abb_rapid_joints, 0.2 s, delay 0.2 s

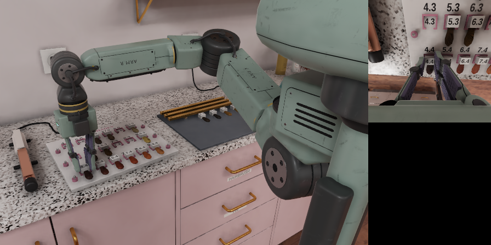R joints 21 108 -90 100 -72 86 78, 662 258 41, 0 0 -100, 0 -100 0, 21. Torso joints 566. Base. Camera 0 416 476, 73 -52 -45, -58 -82 1
MoveAbsJ [20.9,108.4,-90.3,99.9,-71.6,86.4,78.2], vmax, fine, tool0;
g_MoveTo 21.1;
Set_torso [565.6];
Set_base [0.0,0.0,0.0];

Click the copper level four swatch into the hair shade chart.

MoveAbsJ [20.6,106.8,-91.1,100.2,-73.2,85.9,78.6], vmax, fine, tool0;
g_MoveTo 11.8;
Set_torso [563.8];
Set_base [-0.2,-0.1,0.0];
